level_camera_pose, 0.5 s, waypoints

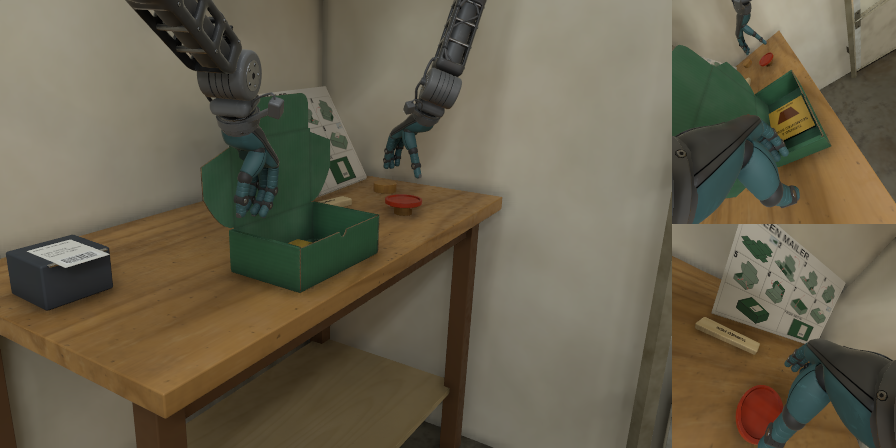R 162 308 1443, 1 100 1, -51 0 86, 96, tips 15 -12 123, 21 106 124, 4 106 125, -13 107 122. L -132 273 955, -17 97 -18, -36 -24 -90, 45, tips 14 -16 124, 21 -76 125, 4 -77 126, -13 -77 121. Base. Camera 419, 0 30 96, 100 -1 0
R541577611501600501449500586096t500500500i500500500m500500500r500500500 L467568489483597482464476410045t500500500i500500500m500500500r500500500 B500500500

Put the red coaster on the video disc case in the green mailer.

R541596610501600501449500586096 L467568489483597482464476410046i500499500r500501501
